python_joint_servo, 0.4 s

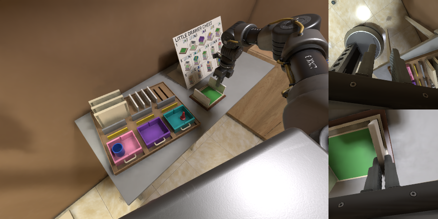R joints 92 50 -122 57 -65 17 85, 555 -575 68, 0 0 -100, 27 -96 0, 7. L joints 150 52 -135 125 -77 31 -147, 400 385 347, 0 0 -100, 87 -50 0, 26. Torso joints 828. Base. Camera 118 -31 646, 55 -26 -79, -42 -91 0
right.servo_j([1.608, 0.873, -2.127, 0.998, -1.129, 0.295, 1.485])
right.gripper.move(0.007)
left.servo_j([2.626, 0.905, -2.349, 2.188, -1.337, 0.547, -2.562])
left.gripper.move(0.026)
torso.move(0.828)
base.move(0.000, 0.000, 0.000)

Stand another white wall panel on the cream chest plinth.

right.servo_j([1.583, 0.873, -2.119, 0.992, -1.105, 0.290, 1.486])
right.gripper.move(0.000)
left.servo_j([2.627, 0.906, -2.349, 2.187, -1.337, 0.547, -2.564])
